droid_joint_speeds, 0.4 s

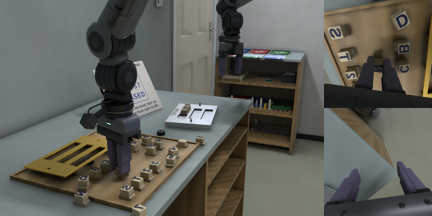R joints 33 70 -72 127 -69 -35 -7, 249 -310 113, 0 0 -100, -59 -81 0, 74. L joints 68 79 -122 94 -36 -7 -7, 279 530 36, 0 0 -100, 94 -33 0, 20. Torso joints 578. Base. Camera -116 1145 382, 41 -87 -28, -91 -42 -1

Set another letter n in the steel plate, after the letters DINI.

[0.00, 0.01, 0.00, 0.00, 0.00, 0.01, -0.01, 0.21, 0.16, 0.18, 0.19, 0.51, -0.37, -0.25, 0.32, 0.89, -0.001, 0.000, 0.000, 0.000]
